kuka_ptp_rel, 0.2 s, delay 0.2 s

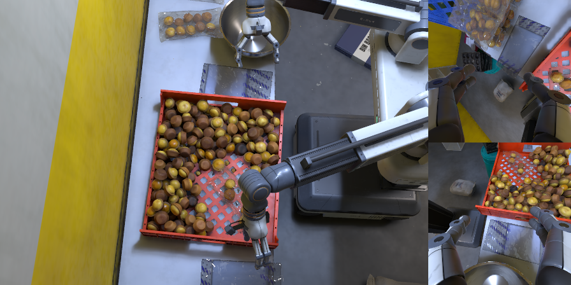R joints 8 95 112 44 -106 -9, 546 -73 230, -12 70 -71, 99 17 -1, 104, tips 0 -61 146, 12 59 147, -12 60 147. L joints 25 101 160 -31 -90 85, 547 542 263, -8 53 -84, 37 -77 -52, 84, tips 0 51 146, 12 -50 147, -12 -50 146. Torso joints 602. Camera 661 725 1664, 1 -33 -94, -100 -5 1

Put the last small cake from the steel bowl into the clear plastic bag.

END
